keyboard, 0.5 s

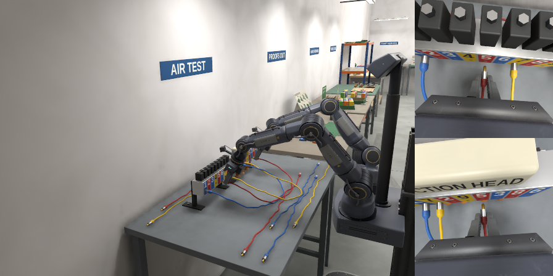R 267 639 1794, -37 90 21, 51 0 86, 13. L 73 640 1464, -37 90 21, 51 0 86, 13. Base. Camera 746, -1 27 96, 100 4 0

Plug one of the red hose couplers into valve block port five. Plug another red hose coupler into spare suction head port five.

R> a7 w4 l1 x13 L> a8 r1 w4 l1 x13
